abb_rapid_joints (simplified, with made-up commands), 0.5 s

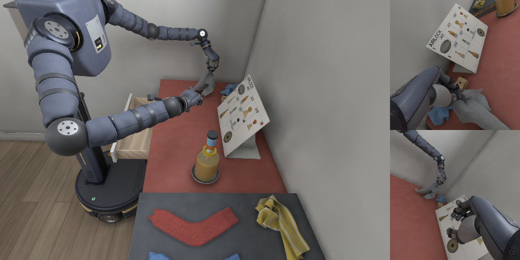R joints 48 60 -67 108 112 -23 -50, 512 -123 1032, 23 45 -86, 40 76 51, 26, tips 15 26 124, 21 67 126, 4 67 125, -13 68 121, -28 70 110. L joints 44 43 -30 58 84 -65 -56, 638 379 955, 6 -6 -100, -70 71 -8, 0, tips 15 -40 125, 22 -50 126, 4 -50 126, -13 -47 122, -28 -49 110. Torso joints 808. Base. Camera 492 -847 1572, 5 73 -69, 100 1 8
T_ROB_R: MoveAbsJ [48.2,60.2,-67.1,108.1,112.4,-22.6,-49.9], v10, fine, tool0;
T_ROB_R: g_MoveTo 26.0;
T_ROB_R: Set_thumb [15.2,26.0,124.5];
T_ROB_R: Set_index [21.0,67.2,125.7];
T_ROB_R: Set_middle [3.8,67.0,125.5];
T_ROB_R: Set_ring [-12.8,67.9,121.2];
T_ROB_R: Set_little [-27.5,69.6,109.6];
T_ROB_L: MoveAbsJ [44.2,43.1,-29.7,58.2,83.9,-65.3,-55.5], v10, fine, tool0;
T_ROB_L: g_MoveTo 0.0;
T_ROB_L: Set_thumb [14.8,-39.9,124.8];
T_ROB_L: Set_index [22.4,-50.2,125.7];
T_ROB_L: Set_middle [4.2,-49.9,125.7];
T_ROB_L: Set_ring [-12.9,-47.4,121.5];
T_ROB_L: Set_little [-28.0,-49.4,109.6];
Set_torso [808.3];
Set_base [0.0,0.0,0.0];

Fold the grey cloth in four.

T_ROB_R: MoveAbsJ [47.6,61.0,-70.7,110.1,109.6,-14.0,-39.0], v30, fine, tool0;
T_ROB_R: Set_thumb [15.0,26.1,124.6];
T_ROB_R: Set_index [21.1,67.5,125.5];
T_ROB_R: Set_middle [4.0,67.8,125.3];
T_ROB_R: Set_ring [-12.6,67.8,121.5];
T_ROB_R: Set_little [-28.0,68.8,109.8];
T_ROB_L: MoveAbsJ [40.3,44.7,-29.0,67.1,82.5,-62.1,-48.0], v80, fine, tool0;
T_ROB_L: Set_thumb [16.2,-56.7,118.2];
T_ROB_L: Set_index [20.4,-38.9,120.8];
T_ROB_L: Set_middle [4.6,-44.5,123.0];
T_ROB_L: Set_ring [-12.9,-47.3,121.5];
T_ROB_L: Set_little [-27.9,-49.4,109.6];
Set_base [0.2,0.0,0.0];
